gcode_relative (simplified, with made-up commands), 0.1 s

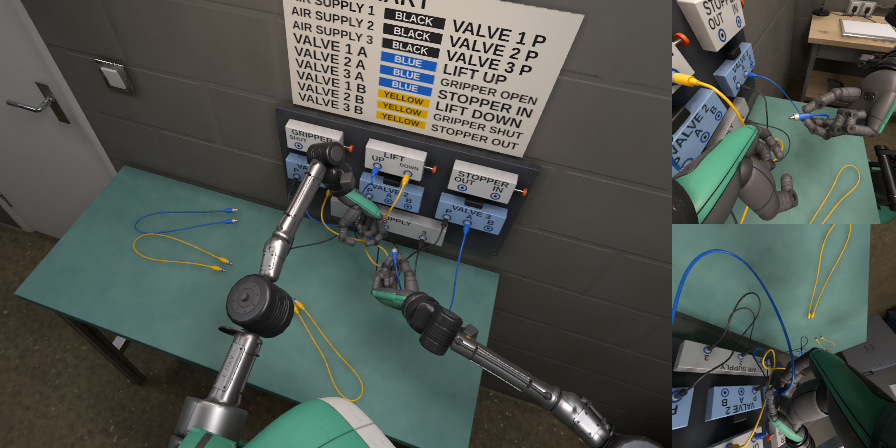R 574 30 266, 94 34 1, -20 56 -81, 4, tips 15 37 124, 23 56 125, 6 57 126, -11 43 56, -22 42 51. L 598 119 239, -58 -3 -81, -46 84 30, 12, tips 17 -28 106, 17 -67 108, 6 -43 74, -10 -40 66, -21 -39 60. Base. Camera 42 -32 1104, 56 20 -80, 34 -94 -1

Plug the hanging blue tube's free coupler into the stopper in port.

T1 G91 G1 X0.0 Y0.0 Z0.0 A0.0 B0.0 C0.0 S0.0
T2 G91 G1 X0.0 Y0.0 Z0.0 A0.0 B0.0 C0.0 S12.6
